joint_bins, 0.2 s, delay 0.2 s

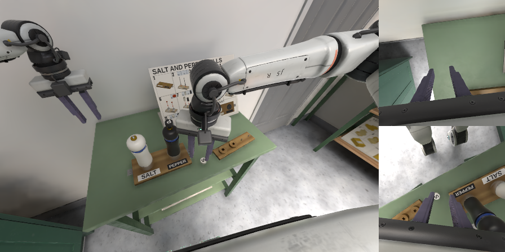R joints 108 32 -103 120 -78 80 -70, 358 -96 100, 0 0 -100, 43 90 0, 40. L joints 108 34 -110 65 -73 88 -140, 580 280 142, 0 0 -100, 21 -98 0, 40. Torso joints 361. Base. Camera 148 -16 471, 68 -14 -72, -21 -98 0

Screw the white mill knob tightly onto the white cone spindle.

123 131 127 128 123 128 96 79 128 128 128 128 128 128 128 80 128 128 128 128
